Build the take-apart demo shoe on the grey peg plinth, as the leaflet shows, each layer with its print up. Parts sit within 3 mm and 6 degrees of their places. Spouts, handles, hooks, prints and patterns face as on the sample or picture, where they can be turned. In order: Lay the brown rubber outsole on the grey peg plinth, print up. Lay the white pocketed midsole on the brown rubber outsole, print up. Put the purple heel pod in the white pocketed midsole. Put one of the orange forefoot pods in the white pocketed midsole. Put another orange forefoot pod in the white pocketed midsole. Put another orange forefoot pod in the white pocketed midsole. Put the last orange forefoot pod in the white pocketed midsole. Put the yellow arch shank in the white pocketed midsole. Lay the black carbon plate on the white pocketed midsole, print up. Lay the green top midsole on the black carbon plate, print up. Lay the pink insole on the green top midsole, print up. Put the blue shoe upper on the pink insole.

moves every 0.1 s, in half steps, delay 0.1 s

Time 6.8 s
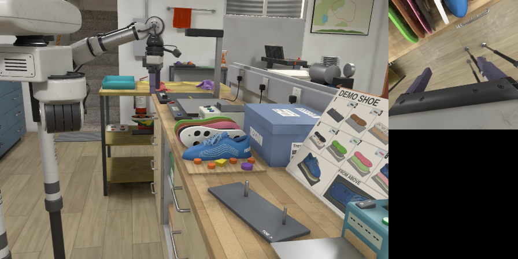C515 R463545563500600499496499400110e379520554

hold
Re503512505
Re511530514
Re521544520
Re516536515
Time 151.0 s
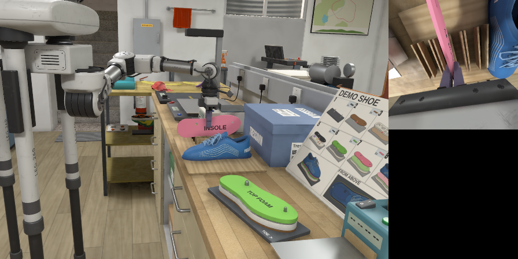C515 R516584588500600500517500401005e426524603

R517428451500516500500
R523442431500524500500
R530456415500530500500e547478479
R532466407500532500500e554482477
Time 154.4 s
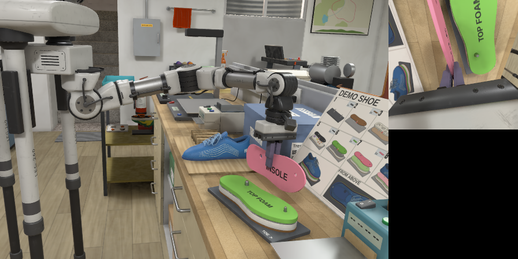C515 R556584473495600497407494464005e496530540

R502548500497500505500e505522497
R500530500
R500516500500500500510
R500504500500500500507
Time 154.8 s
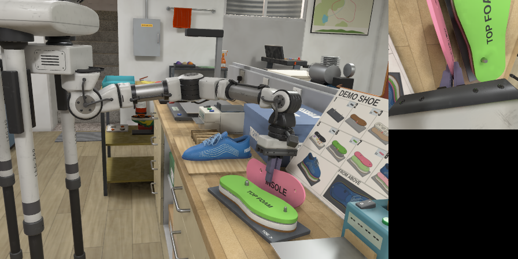C515 R556595473490599494407488464005e497536540

hold
hold
hold
hold
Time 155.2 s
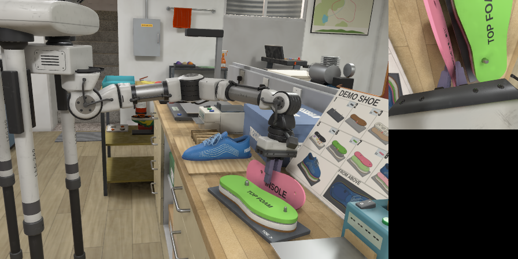C515 R556595473490599494407488464012e497537540

R500502500
R500510500
R498520500502500500500
R498532500503500497500
R496538501503500495500
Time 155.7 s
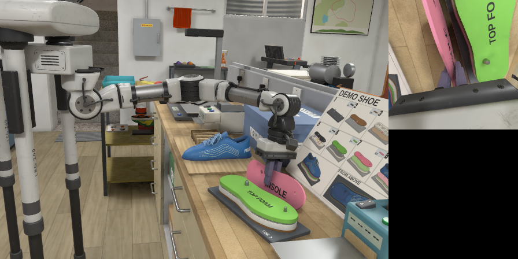C515 R556597473490599495407489464012e497538540

R496534501503500497500
R498526500503500497515e498502502
R504516501503500495500
R512506506503500493531
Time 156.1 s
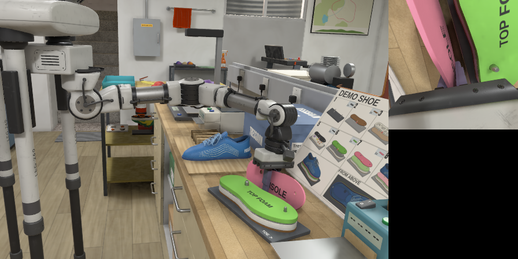C515 R556604473492600497407492464012e497540540

R521506510502500491500
R525508511503500493537
R523506509503500495500
R520504506503500495524
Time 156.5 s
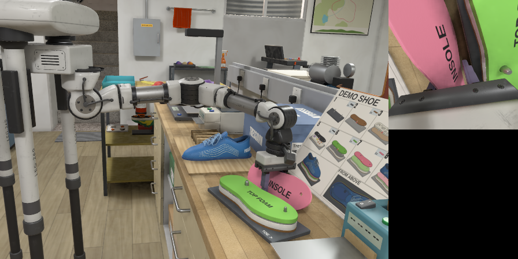C515 R559606475498600499407497464050e497540540

R515502505501500496500
R512502506500500498509
R510500506
R509500504500500500508
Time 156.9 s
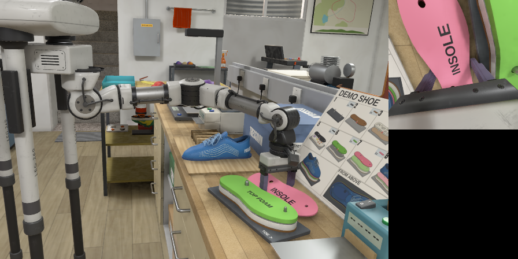C515 R563607476500600500407500464081e498541539

R509500502
R509500502500500500507
R509500502
R507500503
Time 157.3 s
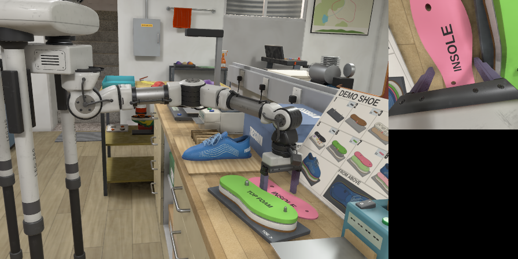C515 R565607477500600500407500464096e498541538

hold
hold
hold
R495502497502498498492
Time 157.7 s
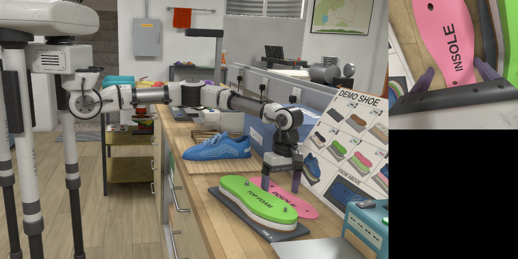C515 R565607477500600500407500464096e498541538

R488504494502496498480
hold
R495504497500498500500
hold
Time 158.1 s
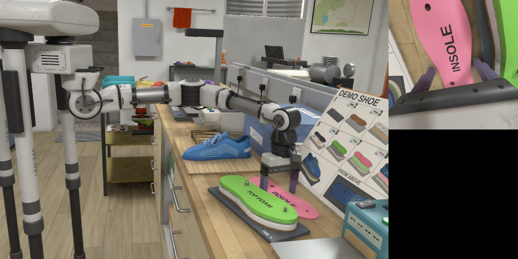C515 R564607476501600501407501463085e498541539

hold
hold
R502502500
R502498500
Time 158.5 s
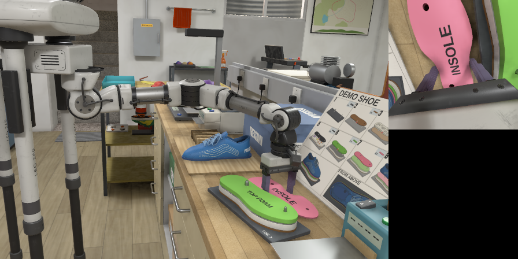C515 R564607476501600501407501462077e498541538

R502492500
R500476498e500480498
R493460495
R485446489500498500500
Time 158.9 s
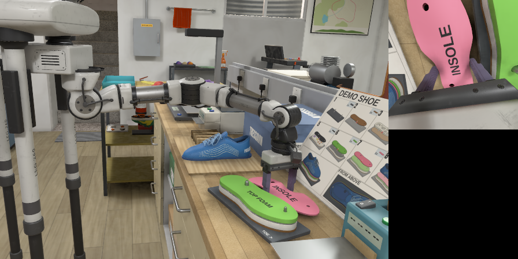C515 R564604476501600501407501462077e498539538

R479440480
R471446472500498500500
R461456464500496500500e495470497
R454468459e497472495
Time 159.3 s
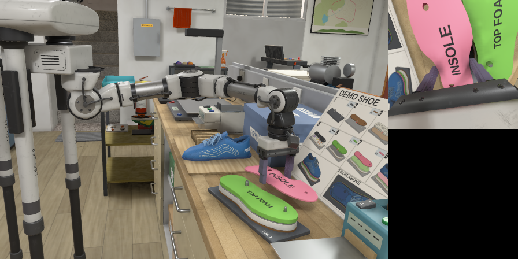C515 R558592471501600501408501461077e497533538

R449478454500496502500e498478490
R446490451500496502500
R448498450500496500500
R455506457500496500500
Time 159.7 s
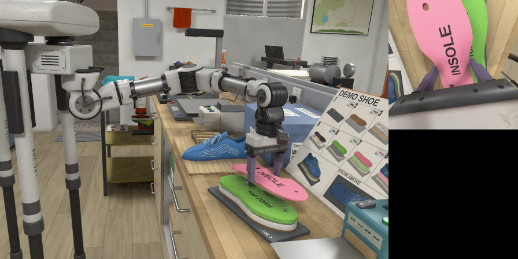C515 R547588461501600501409501458077e496529537

R464512467
R477514479
R487510489500498500500
R495506495
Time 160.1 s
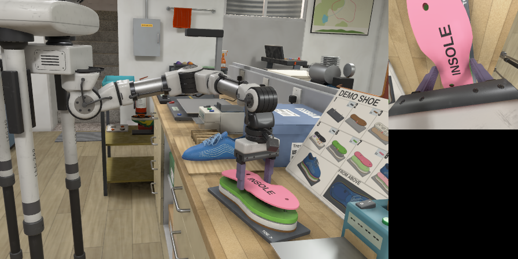C515 R541590455501600501410501456077e497529535

hold
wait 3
R500502502
R500504502500500502500
R500510502
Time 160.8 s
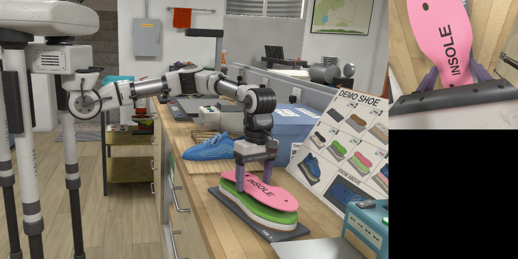C515 R540591455501600501410501456077e497530535

R500512500
R500514500502500500500
R500514500
R500512500e500502500
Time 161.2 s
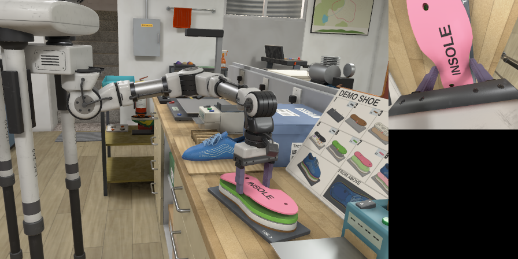C515 R540593455500600502410501456077e497531534

R500508500e500498500
R500504500e500494498
Re500500500
hold
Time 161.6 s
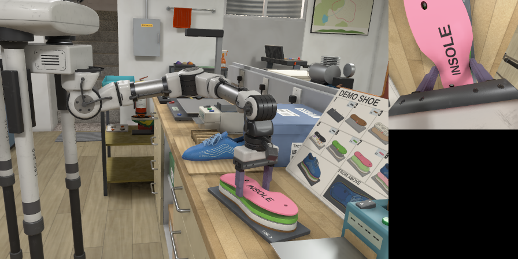C515 R540595455500600502410501456077e497531534

hold
hold
R500502500500500500514
hold
hold
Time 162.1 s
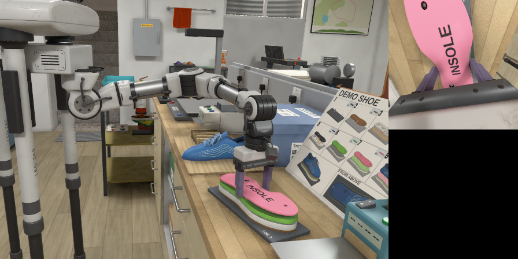C515 R540595455500600502410501456077e497531534

R500500500
R498494502
R499488504500502500500
R498480517500510500500
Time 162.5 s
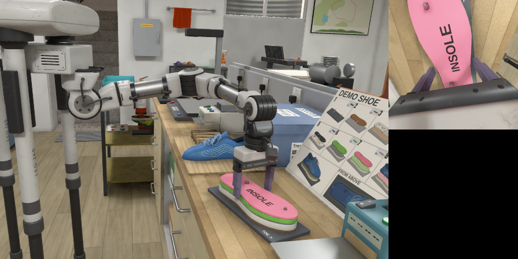C515 R540595455500600502410501456091e497531534

R493474534500518500500
R491470558500530500500e481480553
R487472579500542500500e473480572
R485476594500550500503e468488583
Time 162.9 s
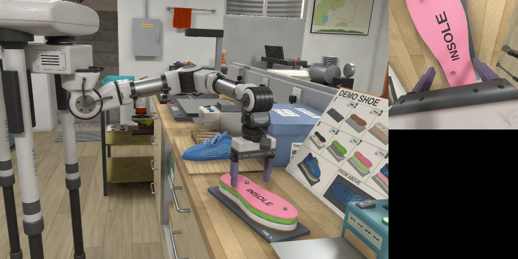C515 R539590462500600502405501468091e495528541

R484480600500554500500e463498589
R484482602500556500500e458498586
R485482604500556500500e453500583
R482482603500556502500e450500577
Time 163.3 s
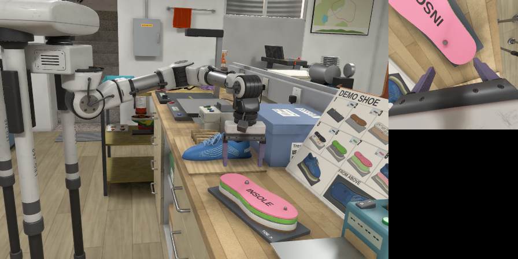C515 R536585483501600501400501506094e487527560

R482482603500556502500
R482484603502556500500
R482484603502556500500e441508567
R484482600500556502500e442504559
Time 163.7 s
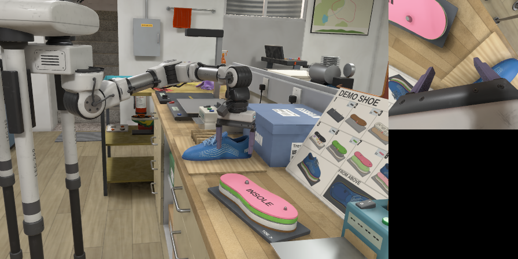C515 R532581505501600501411501546094e476528576

R484484598500554502500e441508555
R485488594500552500500e443512548
R486492589502548502500e448510541
R488494581502546502500e453514535
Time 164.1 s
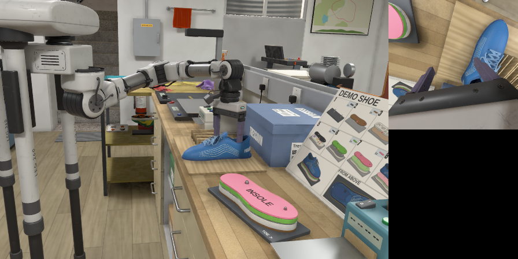C515 R529578526501600500436501577094e463530588

R489496576500542500500e456512531
R488500573500540500500e455512529
R489504568502538502500e462514523
R491510558502532502500e471512517
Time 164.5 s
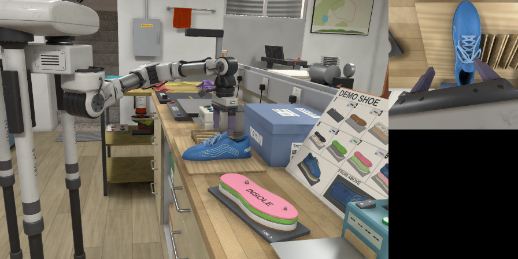C515 R527577543501600499463501593094e453533595

R492512545500524500500
R495514530500516500500
R497512515
R501508504
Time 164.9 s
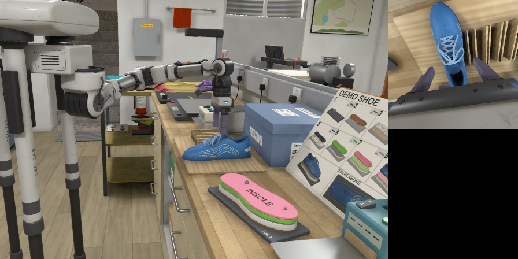C515 R525580553500600500482500598094e447536599

R502504500500500500500
hold
hold
hold
hold
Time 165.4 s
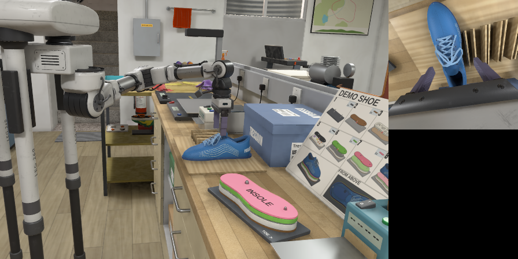C515 R525581553500600500483500598094e447536599

R500510498
R501520496
R503536493
R505548493
R505548493e506518499
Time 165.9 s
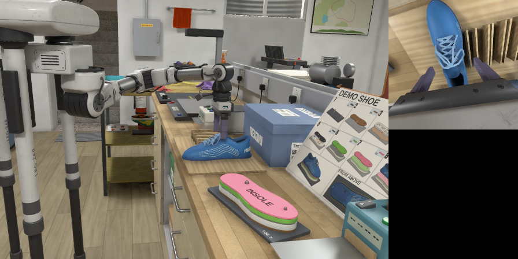C515 R525585552500600500482500598094e448539599

R503540495
R500528498
R500516500
R500506502
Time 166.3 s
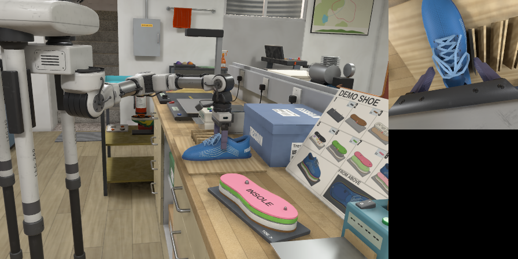C515 R526594551500600500483500598094e448543599

hold
R500500500500500500465
hold
hold
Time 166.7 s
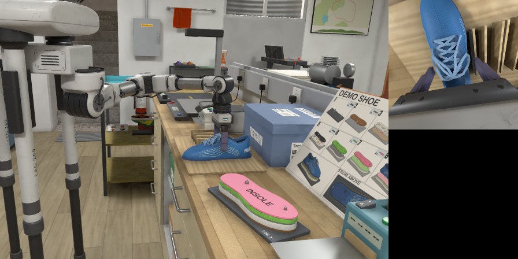C515 R526594551500600500483500598093e448543599

hold
hold
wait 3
R500492500
R500484500
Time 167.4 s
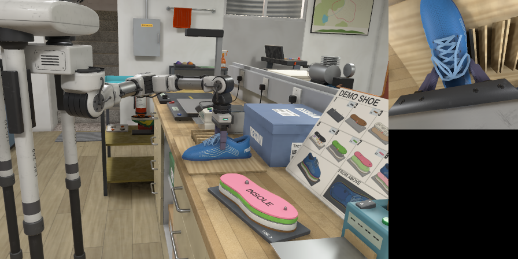C515 R526594551500600500483500598069e448543599

R501470494500496500500
R501458485500492500500
R505454468500482500500e520468487
R507460451500474500500
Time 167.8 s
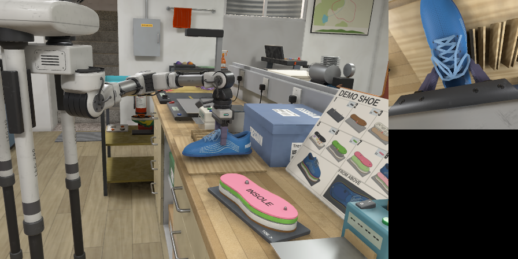C515 R526589550500600500480500598069e449541598

R509472432500464500500
R512486419500456500500
R513492415500454500500e553480463
R513494415498454500500e551478462
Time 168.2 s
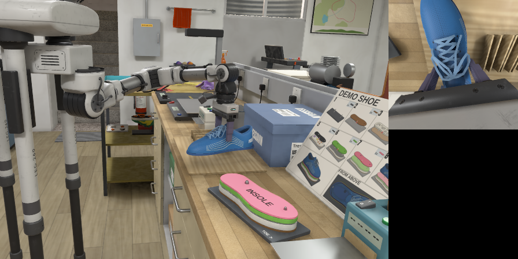C515 R528582536500600500456500590069e458536593

R513494413498452500500e552480457
R515494412498452500500e553482453
R515494412500452500500
R513494415500452500500
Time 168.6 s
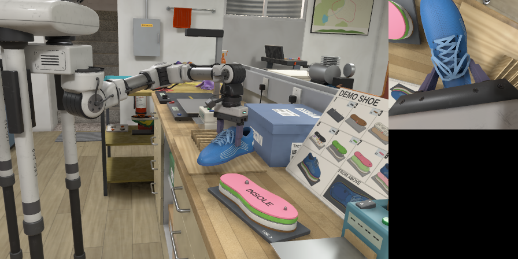C515 R531581518500600500428500569069e469531584

R513494413500452500500
R513494415498452498500e546486442
R513496415498454498500e542482441
R513496415498454500500e539480438
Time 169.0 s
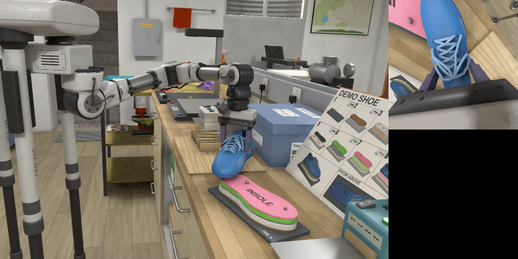C515 R534580499500600500408500539069e479528572

R513496413500452500500
R513496413500452500500
R513498413500452500500
R513498415498452500500e531494429
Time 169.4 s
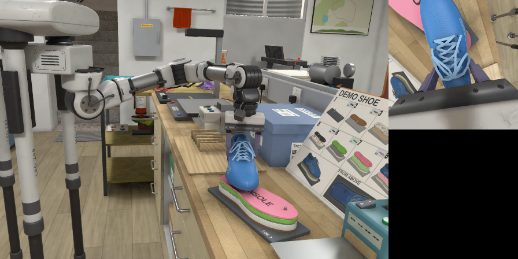C515 R536580481500600500400500505069e488525558

R513498415498454498500e528492426
R514498419500456498500e522490427
R511502430500462500500
R508504445500468500500
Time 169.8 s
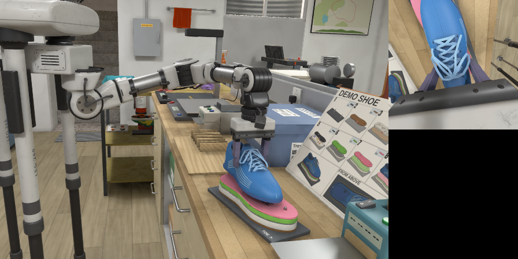C515 R539579463500600500404500471069e494524542

R506506464498480500500
R504506483498490500500
R501506496
R500502498
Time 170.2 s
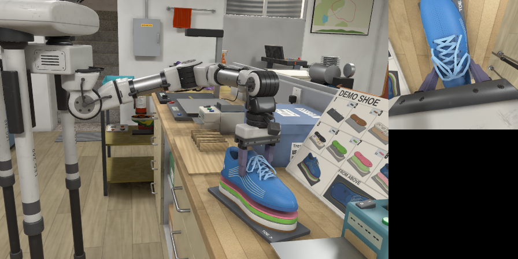C515 R540581454500600500410500456069e496525534

hold
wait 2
R500500502
R500502502502500498500
R500504502
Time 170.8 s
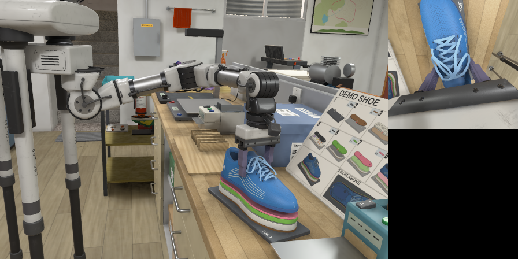C515 R540581454500600500410500456069e496525534

R500506502
R500510502
R500510502
R500510500
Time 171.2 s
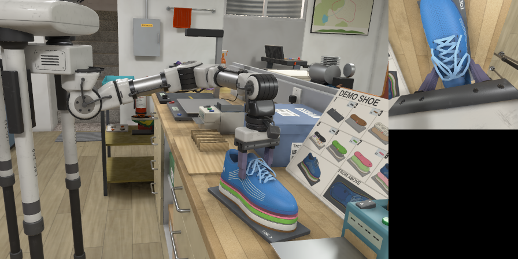C515 R540583455501600500410501456069e496526534

R500508500
R500506500
hold
hold
R500500500500500500500
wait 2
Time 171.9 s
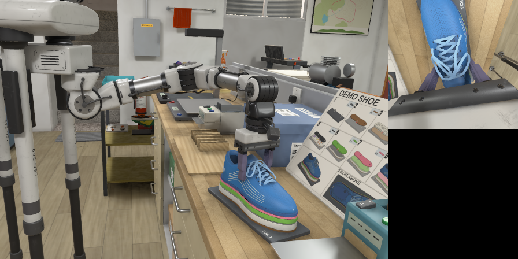C515 R540584455500600500410500456069e496527535

hold
R500500500500500500524
hold
hold
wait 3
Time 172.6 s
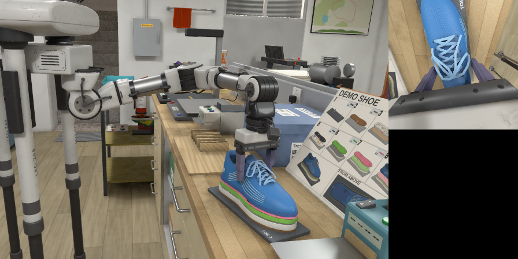C515 R540584455500600500410500456088e496527535

hold
R500496500
R500484498
R500464498
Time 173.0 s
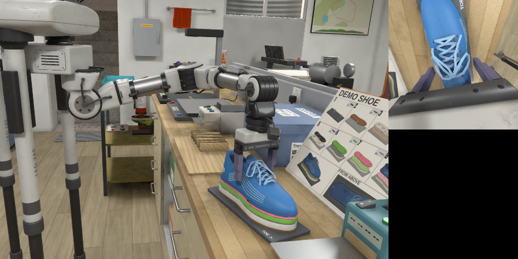C515 R540583455500600500410500456093e496526535

R496444499
R485432497e489460496
R472428496
R455432494
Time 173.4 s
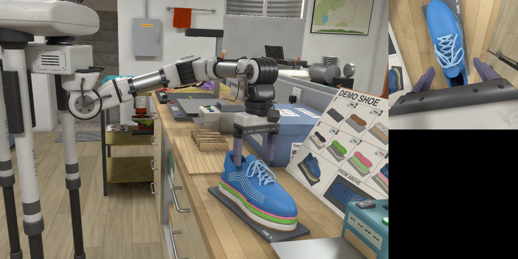C515 R538571454500600500410500456093e495521534

R444442490
R442454489502500500500
R449466491
R464478494e491480504
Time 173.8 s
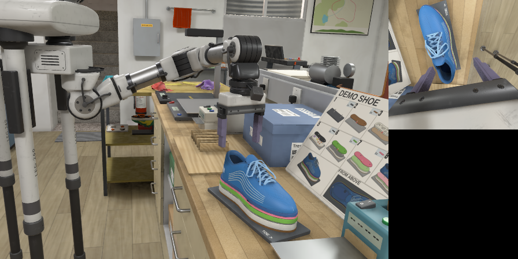C515 R527559452501600501410501456093e492514535

R479488497
hold
hold
hold
